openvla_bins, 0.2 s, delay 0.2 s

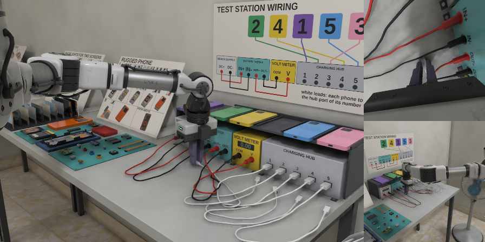R 42 112 1021, -2 94 33, 84 -16 52, 11. Camera 407, -1 -96 -27

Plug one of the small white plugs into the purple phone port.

126 114 126 128 137 131 1
